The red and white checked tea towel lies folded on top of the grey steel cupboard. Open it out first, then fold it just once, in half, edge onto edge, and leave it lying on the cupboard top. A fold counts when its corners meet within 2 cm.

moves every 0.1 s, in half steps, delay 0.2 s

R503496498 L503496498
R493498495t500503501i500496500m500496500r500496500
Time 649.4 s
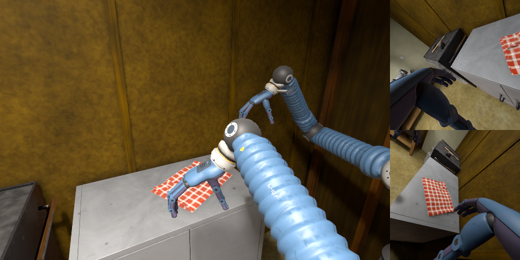C520 R574576477500600500400500500116t515473639i523611642m506611642r489611637e674606523 L501599363500600500600500500116t515527639i523389642m506389642r490388637e557583247

R479502491t500506502i500493500m500493500r500493500
R456510483500498500500t500509502i500491500m500490500r500490500
R431520475500496500500t500510501i500490500m500490500r500490500
R413526471500496500500t500508503i500490500m500490500r500490500
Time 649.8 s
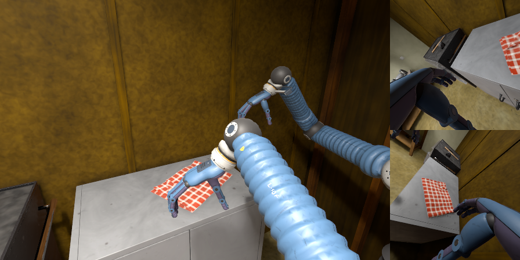C520 R571576477500600500400500500112t515478640i523605642m506605642r489606637e675603523 L501599363500600500600500500116t515527639i523389642m506389642r490388637e557583247

R404528469500496500500t500509501i500490500m500490500r500490500
R402532468500496500500t500511500i500490500m500490500r500490500e486362476
R400534469501496502500t500512499i500489500m500489500r500490500
R400536469499494503500t500503499i500489500m500489500r500490500
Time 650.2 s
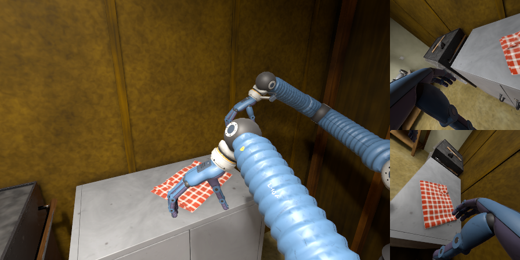C520 R552583471502600500400502497085t515491643i523591642m506592642r490592637e679578521 L501599363500600500600500500116t515527639i523389642m506389642r490388637e557583247

R400536469t500503500i500490500m500489500r500489500
R402536468499496503500t500504498i500490500m500490500r500489500 L502496499
R402536468499496503500t500507499i500490500m500490500r500489500
R402538468499496503500t500506501i500495500m500495500r500495500
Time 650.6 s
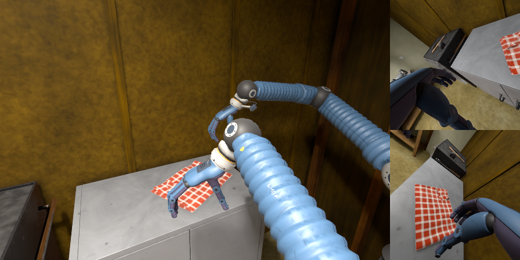C520 R531591465502600500400502493066t515496643i523577642m506577642r490578637e669553514 L501599363500600500600500500116t515527639i523389642m506389642r490388637e557583247

R402540468501496502500t500508501i500496500m500496500r500497500
R403540467501494502500t500510501
R404540469499494503500t500510501m500499500
R404544469t500509501i499494498m500497499
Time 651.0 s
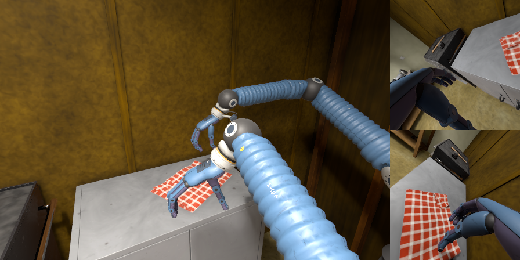C520 R510600459503600501401503490048t515506644i523569642m506569642r490570637e650541504 L501599363500600500600500500116t515527639i523389642m506389642r490388637e557583248

R404546469499496503500t500501500i500501500m501500500
R406546468t499500500i500501500m500501500
R407546470501496502500i501503501
R410544470501496502500t500501500
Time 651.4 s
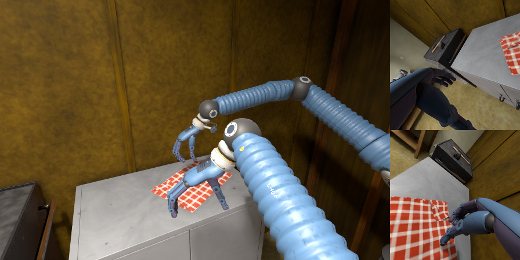C520 R489610453502600500401502486038t515514644i523567642m506567642r490569637e630538494 L501599363500600500600500500116t515527639i523389642m506389642r490388637e557583248

R415544472499496503500
R430536478499496503500
R452524484
R475510489
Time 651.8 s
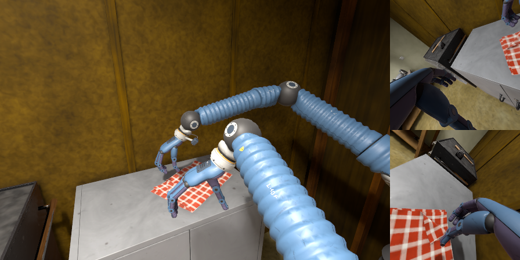C520 R470620447502600500401502484039t515514644i523568642m506569642r490569637e612542484 L501599363500600500600500500116t515527639i523389642m506389642r490388637e557583248

R492502493
R501496497
hold
hold
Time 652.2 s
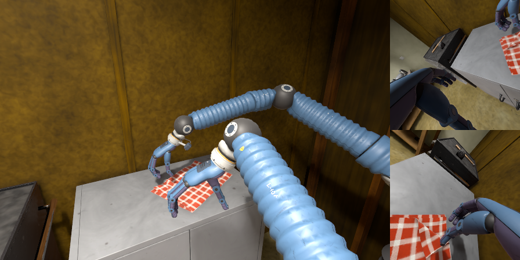C520 R465623445502600500402502483039t515514644i523568642m506569642r490569637e605545480 L501599363500600500600500500116t515527639i523389642m506389642r490388637e557582248

hold
hold
R504492500
R506490499
hold
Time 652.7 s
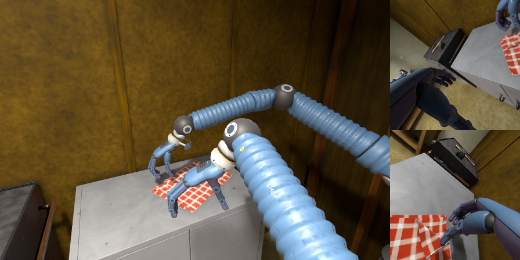C520 R465623445502600500401502483039t515514644i523568642m506569642r490569637e605545481 L501599363500600500600500500116t515527639i523389642m506389642r490388637e557583248

L503496496
hold
hold
R510508501
R518522504
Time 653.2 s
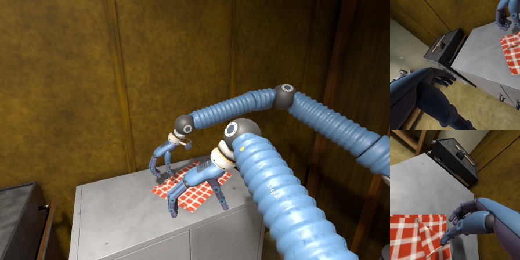C520 R466623446502600500401502483039t515514644i523568642m506569642r490569637e605545481 L501599363500600500600500500116t515527639i523389642m506389642r490388637e557583248

R520536507500498500500
R518542504
R512538500
R506526499
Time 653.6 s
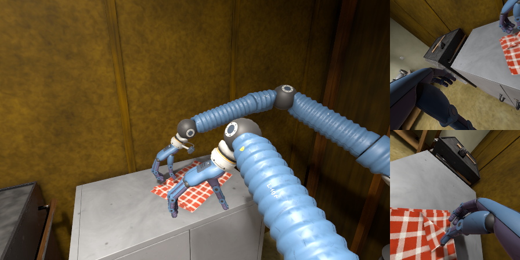C520 R469630447502600500402502482039t515514644i523568642m506569642r490569637e607547483 L501599363500600500600500500116t515527639i523389642m506389642r490388637e557583248

R503518498
R503516498
hold
R502500499
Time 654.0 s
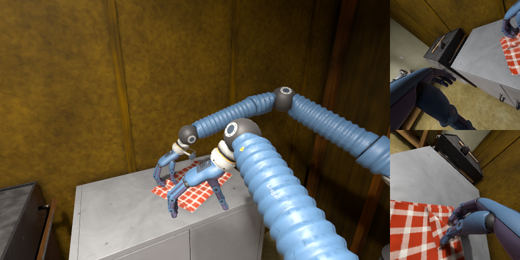C520 R469636447502600500402502482039t515514644i523568642m506569642r490569637e606549484 L501599362500600500600500500116t515527639i523389642m506389642r490388637e557583248

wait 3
R502498499
R502502499
hold
hold
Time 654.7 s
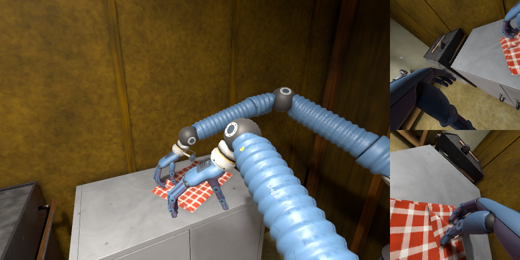C520 R469636447502600500402502482039t515514644i523568642m506569642r490569637e606549484 L501599362500600500600500500116t515527639i523389642m506389642r490388637e557583248

R503494498
R503488498
R503488498
Rt499500500
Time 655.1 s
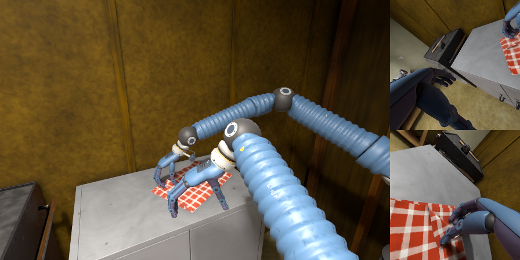C520 R469636447502600500402502482039t515514644i523568642m506569642r490569637e606549484 L501599363500600500600500500116t515527639i523389642m506389642r490388637e557583248

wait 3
Rt501500500
R501494497
hold
R503496496
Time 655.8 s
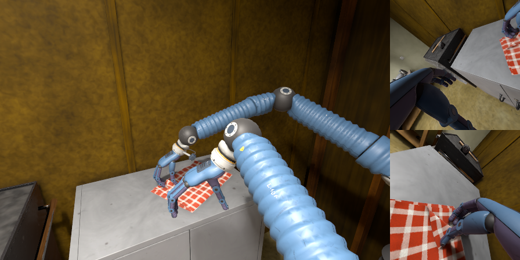C520 R469635447502600500402502482039t514514644i523568642m506569642r490569637e606549484 L501599363500600500600500500116t515527639i523389642m506389642r490388637e557583248

R503496496
hold
hold
Rt500502500i500498500m500499500r500498500
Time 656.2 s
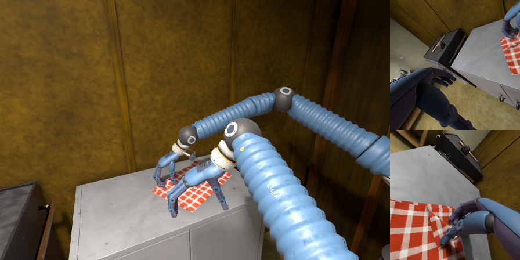C520 R469635447502600500402502482039t515514644i523568642m506569642r490569637e606549484 L501599363500600500600500500116t515527639i523389642m506389642r490388637e557583248

Rt500505500i500495500m500495500r500495500
Ri500495500r500495500
Rt500505500i500495500m500495500r500495500
Rt500505500i500495500m500495500r500495500
Rt500505500i500495500m500495500r500495500
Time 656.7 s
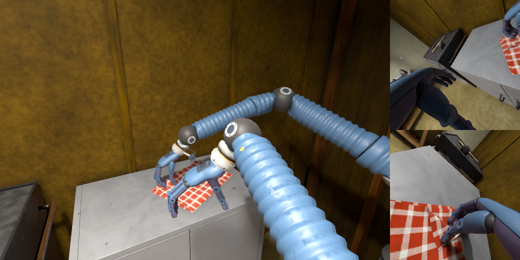C520 R469635447502600500402502482029t515519644i523563642m506564642r490564637e606549484 L501599363500600500600500500116t515527639i523389642m506389642r490388637e557583248

Rt500505500i500495500m500495500r500495500
Rt500505500i500495500m500495500r500495500
Rt500505500i500495500m500495500r500495500
Rt500504500i500494500m500495500r500495500
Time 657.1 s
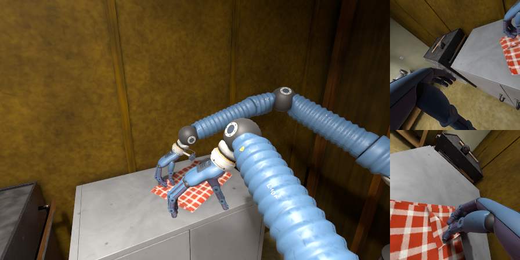C520 R469635447502600500402502482017t515525644i523557642m506557642r490558637e606549484 L501599363500600500600500500116t515527639i523389642m506389642r490388637e557583248

Rt500504499i500494500m500495500r500495500
Rt499504499i500494500m500495500r500495500
Rt499504499i499494500m500495500r500495500
Rt500505500i499494500m500495500r500495500
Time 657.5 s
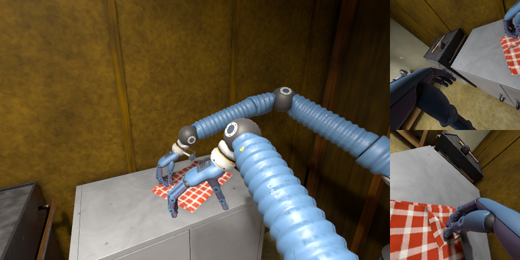C520 R469635447502600500402502482004t515531644i524549642m506551642r490551638e606549484 L501599363500600500600500500116t515527639i523389642m506389642r490388637e557583248

Rt500505499i499493499m500494499r500495500
Rt500501500m500494499r500495500
Ri499496498m500498499
Rt500507500i498494497m500497498
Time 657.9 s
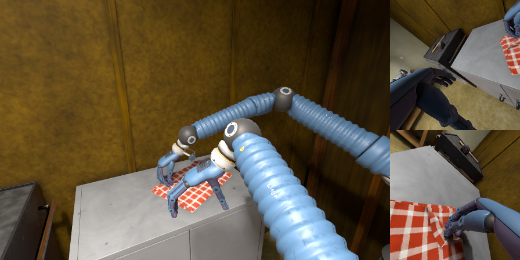C520 R469635447502600500402502482000t515531644i524545644m506547643r490545638e606549484 L501599363500600500600500500116t515527639i523389642m506389642r490388637e557583248

Rt501514499i498492496m500496497
Rt501517499i497491496
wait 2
R503496498501500497500i498492496
hold
R501496497
